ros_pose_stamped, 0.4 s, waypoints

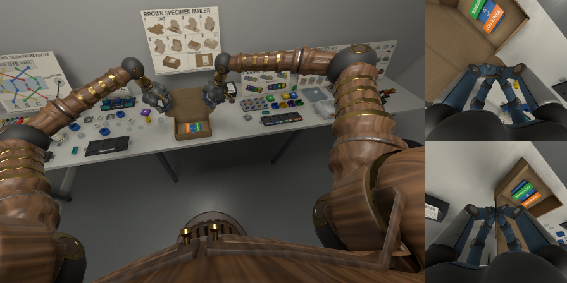R 771 -98 187, 23 15 -96, 10 98 18, 5, tips 0 -13 178, 12 0 179, 1 11 179, -12 -1 178. L 775 179 187, 21 -18 -96, -98 3 -22, 4, tips 0 11 178, 12 1 178, 0 -12 178, -13 -1 178. Base. Head -8 56. Camera 110 -9 768, 56 -8 -83, -14 -99 0
right_pose: {position: {x: 0.7706, y: -0.0977, z: 0.1867}, orientation: {x: 0.058, y: 0.988, z: 0.082, w: 0.113}}
right_gripper: {position: 0.0046}
right_thumb: {thumb_x: 0.0000, thumb_y: -0.0128, thumb_z: 0.1781}
right_index: {index_x: 0.0120, index_y: -0.0001, index_z: 0.1786}
right_middle: {middle_x: 0.0005, middle_y: 0.0114, middle_z: 0.1785}
right_ring: {ring_x: -0.0118, ring_y: -0.0012, ring_z: 0.1782}
left_pose: {position: {x: 0.7749, y: 0.1794, z: 0.1874}, orientation: {x: -0.684, y: 0.716, z: -0.140, w: 0.013}}
left_gripper: {position: 0.0038}
left_thumb: {thumb_x: 0.0000, thumb_y: 0.0111, thumb_z: 0.1777}
left_index: {index_x: 0.0115, index_y: 0.0007, index_z: 0.1781}
left_middle: {middle_x: -0.0004, middle_y: -0.0123, middle_z: 0.1776}
left_ring: {ring_x: -0.0132, ring_y: -0.0013, ring_z: 0.1777}
base: {forward: 0.0000, left: 0.0000, turn_left: 0.000}
head: {pan: -0.138, tilt: 0.969}

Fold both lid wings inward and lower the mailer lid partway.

right_pose: {position: {x: 0.7599, y: -0.0852, z: 0.1851}, orientation: {x: 0.193, y: 0.968, z: 0.076, w: 0.140}}
right_gripper: {position: 0.0000}
right_thumb: {thumb_x: 0.0000, thumb_y: -0.0036, thumb_z: 0.1728}
right_index: {index_x: -0.0020, index_y: -0.0014, index_z: 0.1705}
right_middle: {middle_x: -0.0005, middle_y: -0.0029, middle_z: 0.1701}
right_ring: {ring_x: 0.0012, ring_y: 0.0020, ring_z: 0.1707}
left_pose: {position: {x: 0.7622, y: 0.1676, z: 0.1858}, orientation: {x: -0.785, y: 0.600, z: -0.152, w: 0.039}}
left_gripper: {position: 0.0000}
left_thumb: {thumb_x: 0.0000, thumb_y: 0.0031, thumb_z: 0.1733}
left_index: {index_x: -0.0025, index_y: -0.0020, index_z: 0.1698}
left_middle: {middle_x: 0.0014, middle_y: -0.0009, middle_z: 0.1710}
left_ring: {ring_x: -0.0003, ring_y: 0.0031, ring_z: 0.1703}
base: {forward: -0.0001, left: 0.0000, turn_left: 0.000}
